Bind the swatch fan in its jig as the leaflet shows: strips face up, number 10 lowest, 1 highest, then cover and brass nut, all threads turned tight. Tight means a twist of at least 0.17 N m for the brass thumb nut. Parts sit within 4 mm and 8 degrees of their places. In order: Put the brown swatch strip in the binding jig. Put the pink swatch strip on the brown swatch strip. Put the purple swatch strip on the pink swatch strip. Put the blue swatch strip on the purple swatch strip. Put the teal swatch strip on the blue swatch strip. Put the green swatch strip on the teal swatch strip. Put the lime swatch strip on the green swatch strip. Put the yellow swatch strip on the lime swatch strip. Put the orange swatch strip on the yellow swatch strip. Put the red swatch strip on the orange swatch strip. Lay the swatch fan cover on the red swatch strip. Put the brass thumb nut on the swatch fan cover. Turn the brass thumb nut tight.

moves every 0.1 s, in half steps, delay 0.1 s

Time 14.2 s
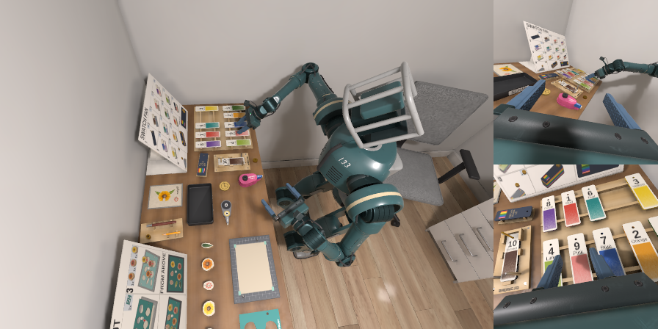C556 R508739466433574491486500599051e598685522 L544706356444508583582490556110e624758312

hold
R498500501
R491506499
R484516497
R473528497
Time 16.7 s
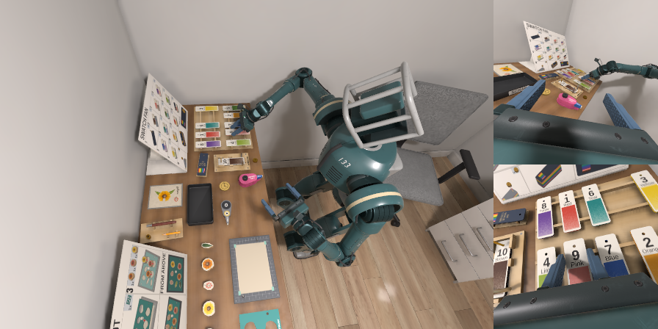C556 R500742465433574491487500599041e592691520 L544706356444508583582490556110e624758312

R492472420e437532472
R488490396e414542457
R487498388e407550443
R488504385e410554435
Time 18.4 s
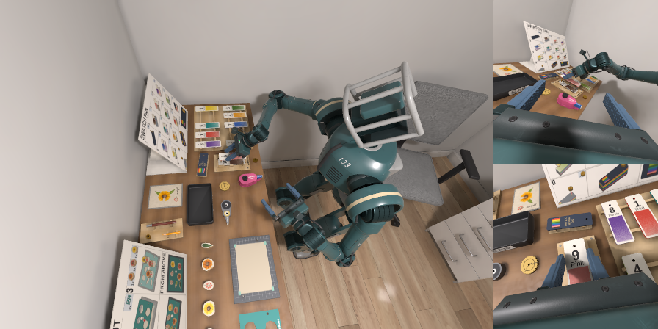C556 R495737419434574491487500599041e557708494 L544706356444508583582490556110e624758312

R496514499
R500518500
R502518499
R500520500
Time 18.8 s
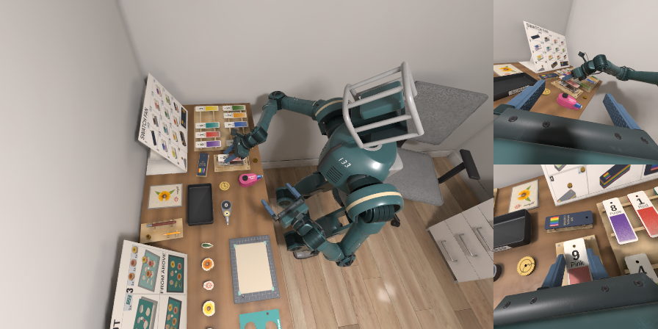C556 R494740419434574491487500599041e558709494 L544706356444508583582490556110e624758312

R500522500
R500522500
R500520500
R500518500
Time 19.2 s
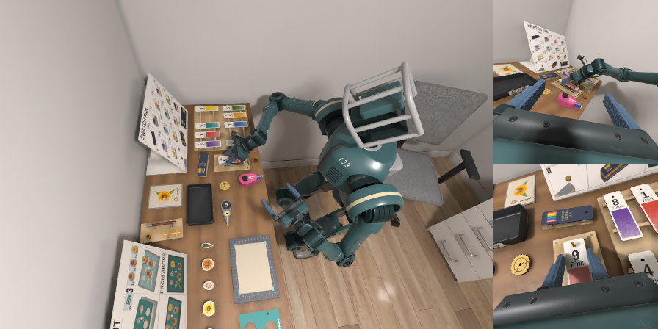C556 R494745419434574491487500599041e558711494 L544706356444508583582490556110e624758312

R500512500
R500506500
R500504500
hold
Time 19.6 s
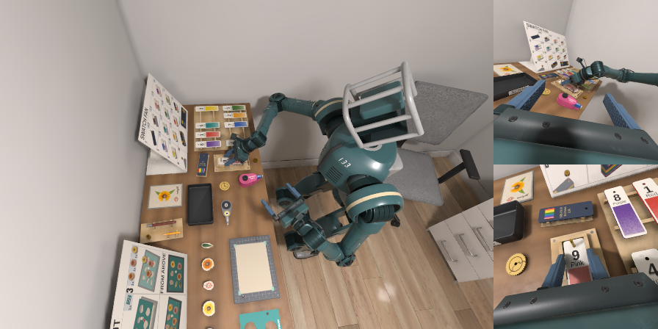C556 R494747419434574491487500599041e559712494 L544706356444508583582490556110e624758312

hold
R500500500502500499510
hold
hold
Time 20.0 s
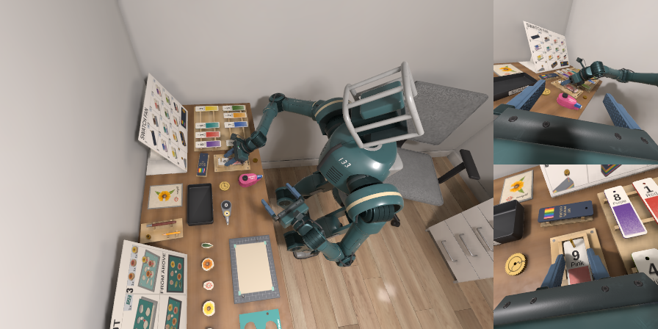C556 R494748419434574492487500599047e559712494 L544706356444508583582490556110e624758312

hold
R500498500
R500488500
R500476500
R498454501
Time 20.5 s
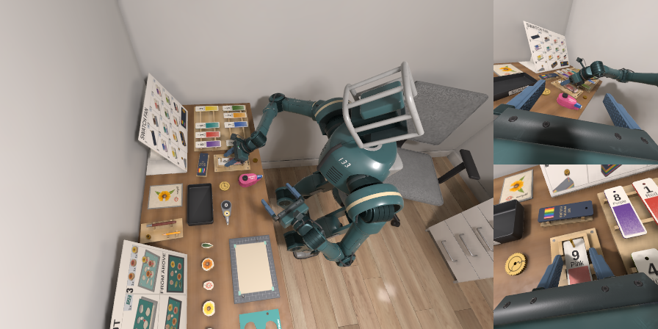C556 R494747419434574492487500599051e559712493 L544706356444508583582490556110e624758312

R493440509
R470448534
R446470562499500503500e514466531
R429490579499500504500e525476540
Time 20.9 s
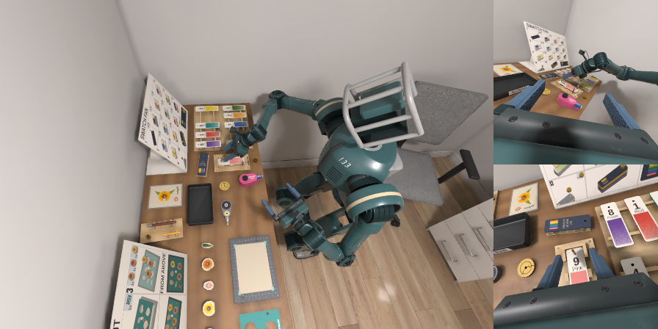C556 R491737422434574492487500599051e558708495 L544706356444507583582490556110e624758312

R426500582500500506500e524484532
R434508575500500506500
R444512563498500507500
R460514542
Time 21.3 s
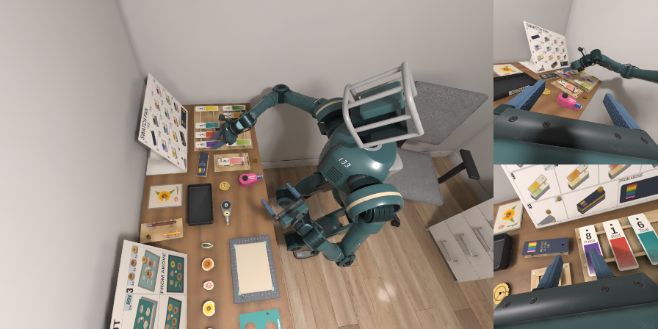C556 R477736438431572491487500599051e562704501 L544705356444508583582490556110e624758312

R475512526499500504500
R491506512
R498502505
hold
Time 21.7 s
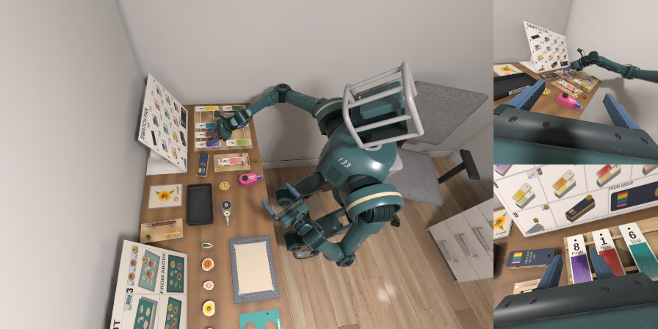C556 R471738445429570491487500599051e564704503 L544706356444508583582490556110e624758312

hold
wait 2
R493508498
R482518496
R471530496
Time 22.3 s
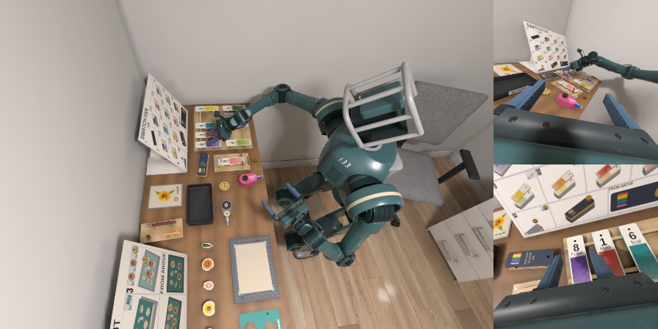C556 R470739445429569491487500599051e564704502 L544706356444508583582490556110e624758312

R464536496
R471534496
R482526498
R491514499
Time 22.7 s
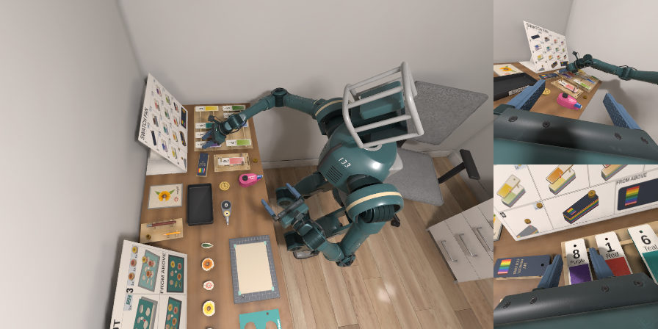C556 R463746444429570491487500599051e560707498 L544706356444508583582490556110e624758312

R496506499
hold
R500502500
R500500500500500500482
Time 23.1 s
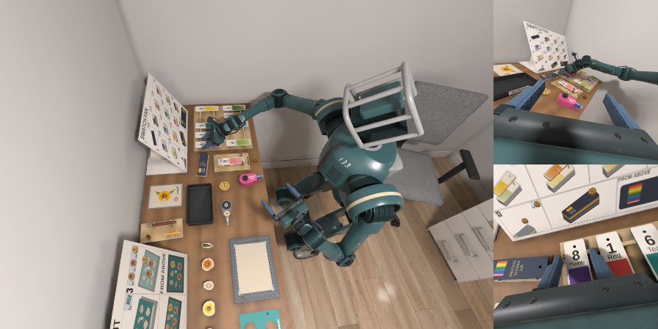C556 R463748444429570491487500599051e560708497 L544706356444508583582490556110e624758312

R500500500
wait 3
R500500500500500500491
hold
hold
R500486500
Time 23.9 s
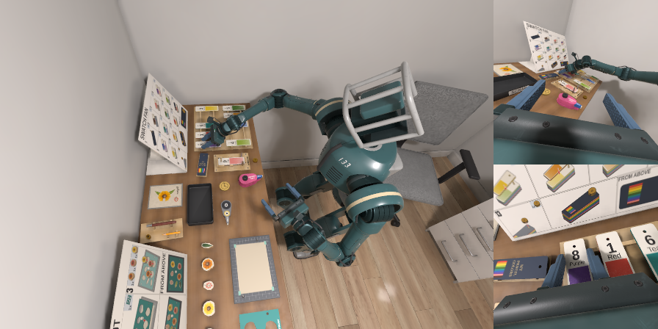C556 R463748444429570491487500599041e560708497 L544706356444508583582490556110e624758312

R502470499
R507444495
R517432488
R546448464
